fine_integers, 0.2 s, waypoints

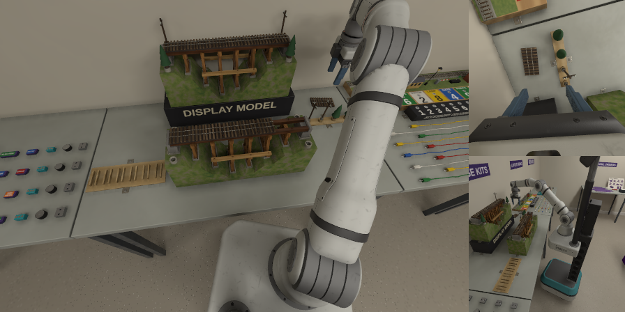R 741 -99 194, -1 1 -100, -99 -17 1, 74. Base. Head 10 57. Camera -7 162 672, 54 10 -84, 17 -98 0
74091,-9910,19445,24021,-20242,-136,7366,0,0,0,1740,9887

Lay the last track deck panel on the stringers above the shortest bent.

79362,-11014,10445,24487,-19770,59,7366,61,0,0,1683,9880
